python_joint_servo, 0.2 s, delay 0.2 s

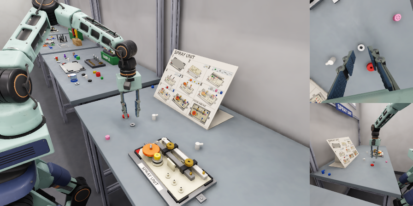R joints -56 56 -78 122 64 64 49, 431 -16 71, 0 0 -100, -97 25 0, 38. Torso joints 379. Base. Camera 104 -714 525, 48 74 -47, 84 -55 -1
arm.servo_j([-0.977, 0.977, -1.363, 2.121, 1.124, 1.117, 0.853])
arm.gripper.move(0.038)
torso.move(0.379)
base.move(0.000, 0.000, 0.000)

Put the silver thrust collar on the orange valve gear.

arm.servo_j([-0.974, 0.977, -1.363, 2.118, 1.122, 1.120, 0.854])
base.move(0.002, -0.001, 0.000)
